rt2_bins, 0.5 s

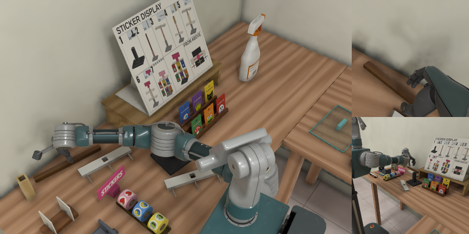R 747 -61 76, -8 -10 -99, 93 -36 -4, 43, tips 15 18 124, 24 76 126, 6 76 125, -10 40 66, -21 39 60. Base. Camera -74 495 1209, 37 -59 -72, -85 -52 -1

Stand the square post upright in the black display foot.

0 139 126 117 126 125 124 139 128 128 128 128 128 128 128 128 128 128 128 128 128 128 128 128 128 128
